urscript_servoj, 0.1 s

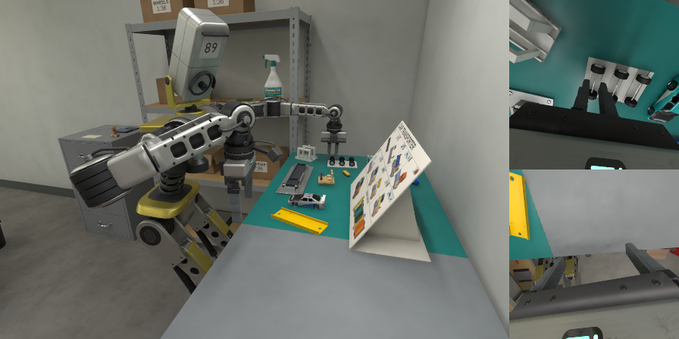R joints 148 86 -126 125 106 -106 40, 302 -355 969, 0 0 -100, 0 -100 0, 110. L joints 89 48 -93 60 -89 87 -82, 549 390 841, 0 0 -100, 100 -7 0, 18. Torso joints 312. Base. Camera 460 -941 1294, -20 91 -37, 98 20 -4
servoj([2.5881, 1.4990, -2.1909, 2.1834, 1.8565, -1.8551, 0.7024]) # right
rq_move(0) # right
servoj([1.5613, 0.8370, -1.6152, 1.0495, -1.5536, 1.5262, -1.4239]) # left
rq_move(214) # left
set_torso([0.312])
set_base([0.000, 0.000, 0.0000])

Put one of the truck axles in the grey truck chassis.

servoj([1.5325, 0.8350, -1.6176, 1.0460, -1.5586, 1.4951, -1.4256]) # left
